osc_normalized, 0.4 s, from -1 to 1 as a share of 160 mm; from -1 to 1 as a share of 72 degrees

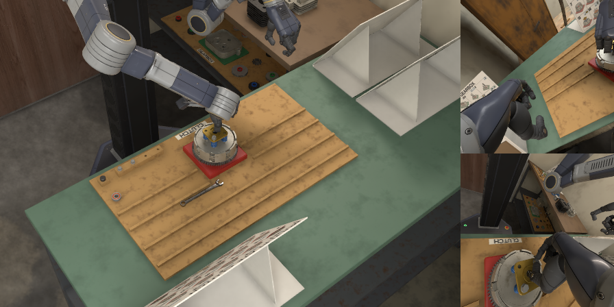R 425 -8 108, -3 2 -100, -76 65 3, 1, tips 17 34 106, 19 56 108, 7 44 73, -10 40 65, -21 39 59. L 362 260 202, 0 0 -100, -100 0 0, 24, tips 16 -20 106, 16 -74 108, 6 -44 74, -10 -40 66, -22 -39 59. Base. Camera 1306 -699 1303, -49 42 -76, 61 79 3

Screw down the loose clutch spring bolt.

[0.008, -0.008, 0.002, 0.000, 0.001, -0.425, 0.99, 0.002, 0.027, -0.006, 0.005, -0.022, -0.010, 0.000, 0.001, -0.017, 0.000, 0.000, -0.018, 0.002, 0.004, -0.015, 0.000, -0.002, 0.001, 0.000, 0.000, 0.000, 0.49, 0.000, 0.000, 0.000, 0.000, 0.000, 0.000, 0.000, 0.000, 0.000, 0.000, 0.000, 0.000, 0.000, 0.000, 0.000, 0.000, 0.000, 0.000]
